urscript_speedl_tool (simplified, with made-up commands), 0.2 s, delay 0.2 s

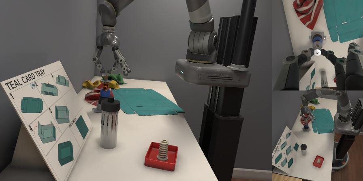R -130 193 1172, 0 100 0, 100 0 -5, 16, tips 0 -22 175, 30 107 171, 0 18 177, -30 97 176. Camera 405, 2 24 97, 100 -8 0

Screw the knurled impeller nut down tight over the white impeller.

speedl(in_tool([0.000, 0.000, 0.000, 0.00, 0.00, 0.00]), a=5)
rq_move(253)
set_thumb([0.000, 0.000, 0.000])
set_index([0.000, 0.000, 0.000])
set_middle([0.000, 0.000, 0.000])
set_ring([0.000, 0.000, 0.000])
